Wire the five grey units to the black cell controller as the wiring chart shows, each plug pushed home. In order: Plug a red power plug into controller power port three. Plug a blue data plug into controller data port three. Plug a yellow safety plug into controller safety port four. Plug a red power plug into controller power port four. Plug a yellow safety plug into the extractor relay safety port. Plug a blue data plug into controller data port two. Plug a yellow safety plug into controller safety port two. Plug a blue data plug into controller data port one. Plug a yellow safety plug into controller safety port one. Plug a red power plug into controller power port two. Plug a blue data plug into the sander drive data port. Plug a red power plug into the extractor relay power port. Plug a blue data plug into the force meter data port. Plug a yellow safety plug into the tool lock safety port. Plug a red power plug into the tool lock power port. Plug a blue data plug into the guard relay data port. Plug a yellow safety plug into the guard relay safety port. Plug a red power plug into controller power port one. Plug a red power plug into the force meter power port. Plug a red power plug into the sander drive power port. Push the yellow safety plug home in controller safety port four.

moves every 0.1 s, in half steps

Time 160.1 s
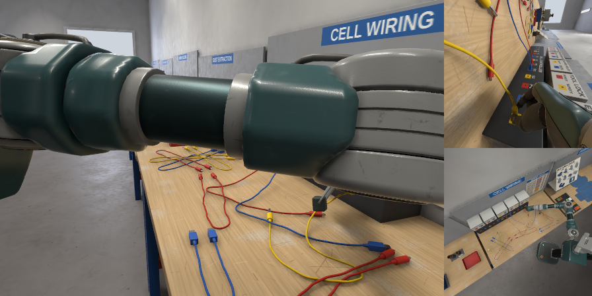C515 R584569412572561532461499592001t515536624i516559626m507545562r490543555l478542551e534510303

hold
hold
R496500499
R494502499502502498500
R498502500502504498500
R502500502500502498500
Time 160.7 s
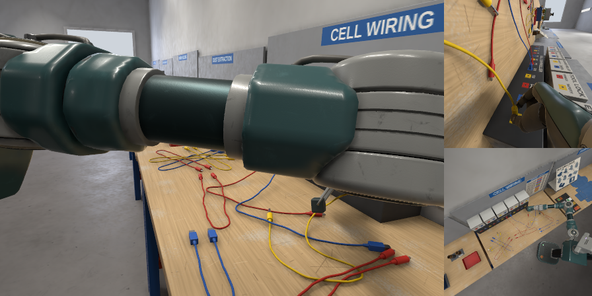C515 R584569412574560531462499592001t515536624i516559626m507545562r490543555l478542551e534511303

R507498503
R509498502t503518494
R511498502t503521492i504479492
R511500502t503524491i504476490
R510500500t503527489i504472488
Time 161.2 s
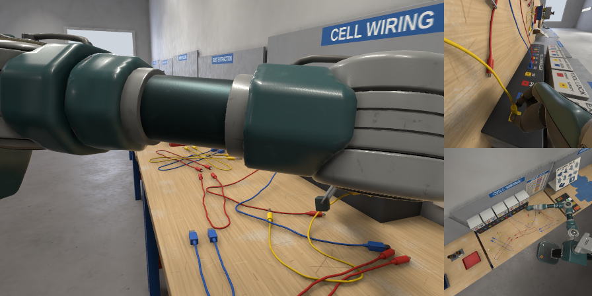C515 R586569413574560531462499592000t516537624i520559627m507545562r490543555l478542551e534511305

R511502502t503529487i502469485
R513500503t504531486i505466483
R515498503t504531485i507467483
R519500504
R517500503
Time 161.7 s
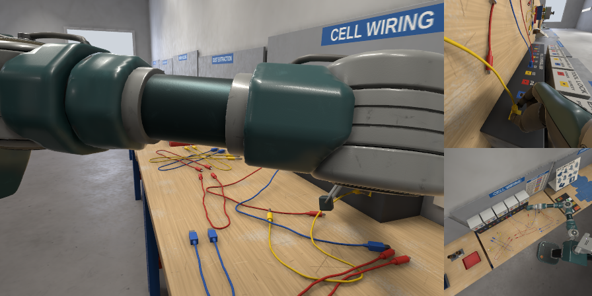C515 R588569414573560531461499592000t516537624i516559626m507545562r490543555l478542551e534511306

R513500502
hold
hold
R502500498t502526488i506471487
R498500498t501511496i502487496
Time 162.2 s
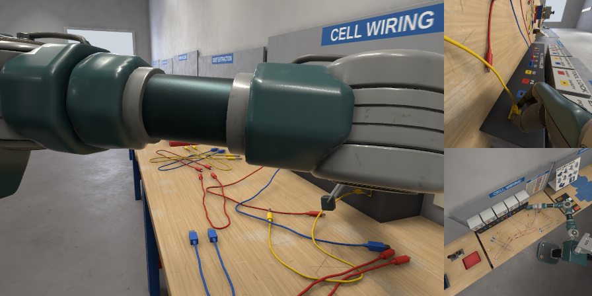C515 R588569414573560531461499592000t516537624i516559626m507545562r490543555l478542551e535511307

R498500498t500499500i500501500
R497500496
Rt501499500i500502500
R493496495t501498500i500501500
R477476478t500495500i499503499m500500501r500500501
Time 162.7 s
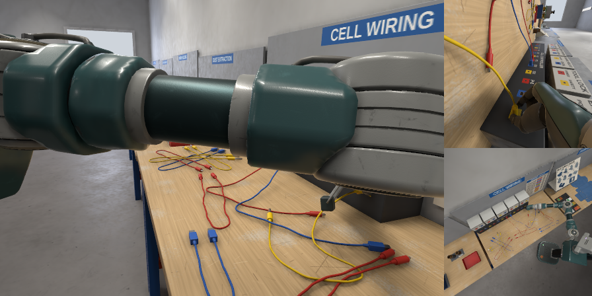C515 R588569414574560531462499592004t517535624i515563627m507545562r490543555l478542551e534511306

R462458455500498500500t499494500i499504499m500500502r500499502l500499501
R463460418500496500500i500503498m500499507r500498506l501498505
R474476391500492500500t499498500i500501499m500499504r500497506l501499504
R487490384498492502500i500499500m500499507r500499506l501498504
R492496391498492502500t499500500m499501504r500499504l501498503
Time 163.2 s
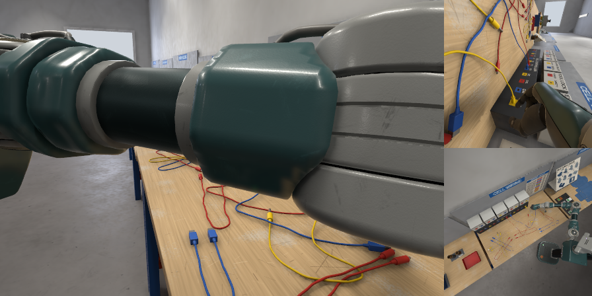C515 R582561391572561534458499591011t516529624i515566625m507544568r490540562l478540555e525507283

R495502393498490500500r500501503l501499503
R494506383498490500500m500500502r500500502e430554416
R499520394500492502500m500500502r500500502e438572435
R506544431500494502500l500500501
R510550467m500500502
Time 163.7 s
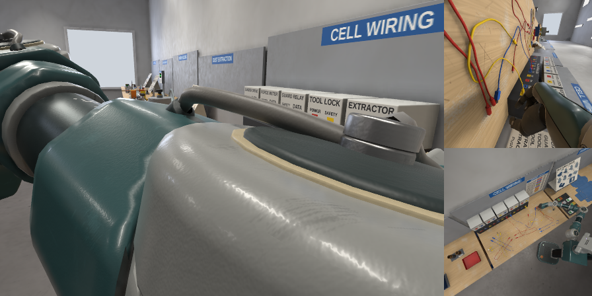C515 R581566365568562539451499587011t515529624i515565626m506544573r491540566l479539558e510517266

R506528491
R502506498m500499501l500501501
R498498500
hold
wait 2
R500498500
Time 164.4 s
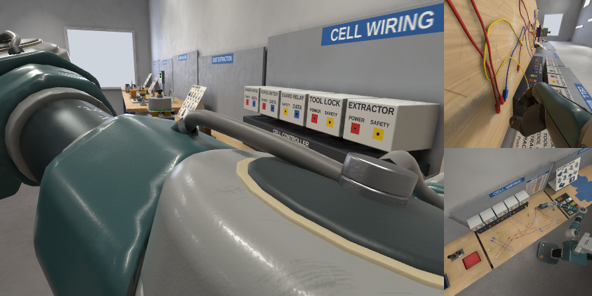C515 R582570363568562539451499587010t515529624i515565626m506543574r490540566l479539560e510519266

R500496500
hold
hold
hold
R503524505500514500500
R508548511500528500500
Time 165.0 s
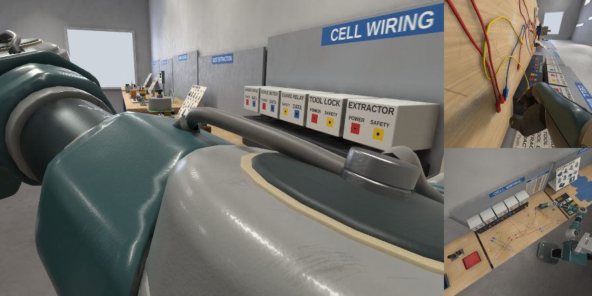C515 R583572363569562536454499589010t515529624i515565626m506543574r490540566l479539560e511518267

R508554511500528500500
R504550507500520498500
R500540502500512498500
R498526500
R496514501
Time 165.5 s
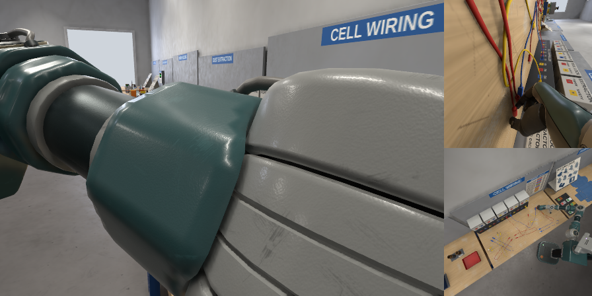C515 R585583365575561525469499595009t515529624i515563625m506543574r490540566l479539560e516515271

hold
hold
hold
R494508501i500503500
Rt502501500i500504501
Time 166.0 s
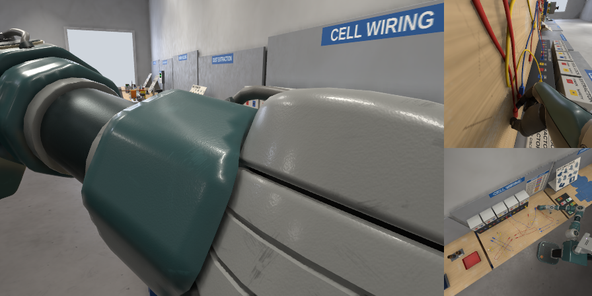C515 R585583364575561525469499595009t514529624i515562625m506543574r490540566l479539560e515516271

R494506501
R495504503i499505501
R495502503t503500500
hold
Ri499505501
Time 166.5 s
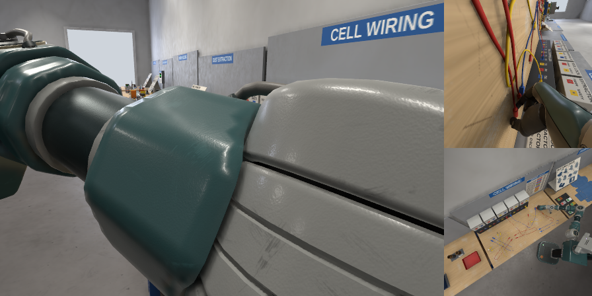C515 R585583364575561525469499595010t514529624i515564625m506543574r490540566l479539560e516515271

hold
hold
Rt504501500
hold
Rt502504500i500498500
